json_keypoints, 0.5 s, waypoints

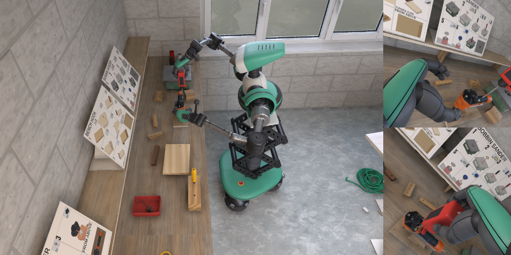R 514 -61 1176, 1 -2 -100, 98 18 0, 34, tips 24 24 124, 20 75 126, 3 72 126, -13 66 121, -28 68 109. L 511 148 1072, -3 -91 -42, -100 3 0, 70, tips 15 -4 124, 24 -89 125, 7 -89 125, -10 -40 66, -21 -39 60. Base. Camera 472 1571 2256, -1 -73 -69, -100 3 -3
{"right": {"points": [513.2, -58.4, 1295.5, 487.4, -66.0, 1175.4, 540.8, -56.3, 1175.6], "thumb": [24.2, 24.3, 124.2], "index": [20.3, 74.6, 125.9], "middle": [3.4, 72.5, 125.8], "ring": [-12.8, 65.8, 121.4], "little": [-28.0, 68.3, 109.1]}, "left": {"points": [514.3, 256.3, 1123.1, 466.3, 148.9, 1072.3, 556.2, 146.3, 1072.4], "thumb": [14.7, -4.3, 124.1], "index": [23.7, -89.4, 125.5], "middle": [6.7, -89.0, 125.2], "ring": [-9.5, -39.6, 65.6], "little": [-21.1, -38.7, 59.6]}, "base": [0.0, 0.0, 0.000]}

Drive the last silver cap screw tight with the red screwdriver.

{"right": {"points": [511.7, -56.9, 1289.3, 493.3, -65.7, 1169.4, 531.6, -58.7, 1169.4], "thumb": [20.9, 61.9, 107.9], "index": [20.0, 47.9, 117.8], "middle": [4.5, 59.6, 121.6], "ring": [-12.0, 61.4, 120.0], "little": [-27.9, 68.2, 109.1]}, "left": {"points": [513.8, 256.4, 1123.5, 465.8, 149.0, 1072.6, 555.7, 146.4, 1072.8], "thumb": [14.6, -3.9, 124.2], "index": [23.6, -88.7, 124.8], "middle": [6.7, -89.1, 125.2], "ring": [-9.6, -39.7, 65.4], "little": [-20.9, -38.6, 59.5]}, "base": [0.2, 0.0, 0.000]}
